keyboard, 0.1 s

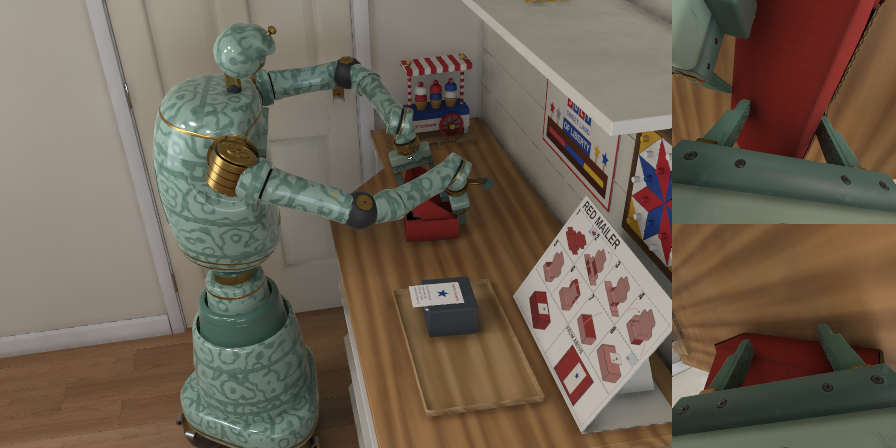R 263 1022 1687, 14 83 54, 12 52 -84, 80. L 160 970 1725, 24 97 1, -97 24 -3, 81. Base. Camera 1072, -4 53 85, 100 8 0

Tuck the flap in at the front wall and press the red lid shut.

R> x1 L> a1 f2 j2 x5
